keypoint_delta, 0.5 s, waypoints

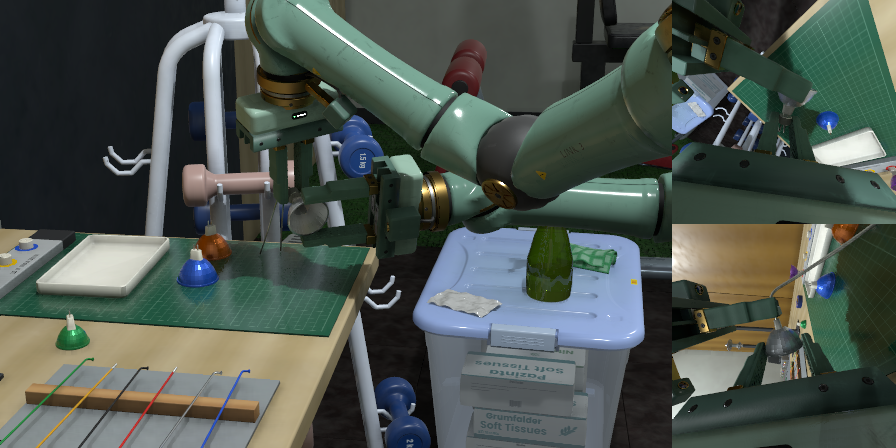R -33 364 1098, -97 3 -26, -5 95 29, 48. L -58 343 1138, -2 97 25, -88 10 -46, 16. Camera 454, -1 32 95, 100 2 0

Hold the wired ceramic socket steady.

R499498511502512493503493486 L501502498514499508486502493
